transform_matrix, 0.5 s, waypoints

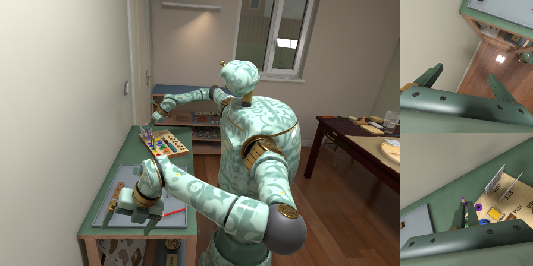R 509 -486 147, 60 -5 -80, -25 -96 -13, 8. L 485 372 220, 42 -9 -90, -90 -16 -41, 105. Base. Camera 367 873 735, -11 -90 -41, -99 10 6
right matrix: 0.762 -0.252 0.596 0.509 -0.277 -0.959 -0.052 -0.486 0.585 -0.126 -0.801 0.147; gripper: 0.008
left matrix: 0.108 -0.900 0.423 0.485 -0.983 -0.160 -0.089 0.372 0.147 -0.407 -0.902 0.220; gripper: 0.105
base: 0.000 0.000 0.000

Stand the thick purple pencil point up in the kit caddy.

right matrix: 0.703 -0.109 0.703 0.495 -0.082 -0.994 -0.071 -0.500 0.706 -0.008 -0.708 0.113
left matrix: 0.108 -0.900 0.423 0.485 -0.983 -0.160 -0.088 0.371 0.147 -0.407 -0.902 0.220
base: 0.000 0.001 -0.001
